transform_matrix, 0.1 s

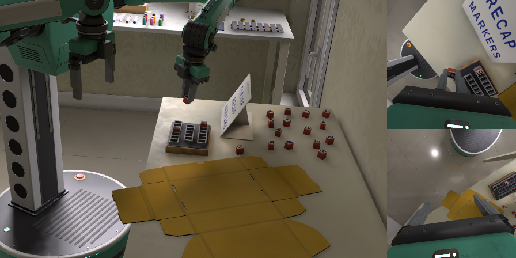R 459 -352 274, 0 0 -100, 0 100 0, 110. L 495 63 103, -13 7 -99, 92 -35 -15, 19. Base. Camera 1163 -1231 754, -39 79 -47, 88 47 6
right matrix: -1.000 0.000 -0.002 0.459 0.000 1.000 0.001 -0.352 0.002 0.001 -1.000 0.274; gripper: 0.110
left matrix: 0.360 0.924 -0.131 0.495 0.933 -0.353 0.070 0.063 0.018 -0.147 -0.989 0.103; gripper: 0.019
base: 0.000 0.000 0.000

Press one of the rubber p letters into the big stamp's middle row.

right matrix: -1.000 0.000 -0.003 0.459 0.000 1.000 0.002 -0.352 0.003 0.002 -1.000 0.274
left matrix: -0.010 0.988 -0.154 0.518 0.997 0.022 0.079 0.034 0.082 -0.153 -0.985 0.099; gripper: 0.000
